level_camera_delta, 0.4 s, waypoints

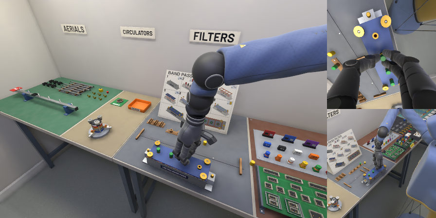R 89 480 364, -7 100 -3, -74 -8 -67, 2, tips 0 -14 176, 15 12 177, -15 11 178. Camera 577, 0 57 82, 100 0 0

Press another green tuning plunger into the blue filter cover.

R500506500500500500498t500505498i500496498m500495498
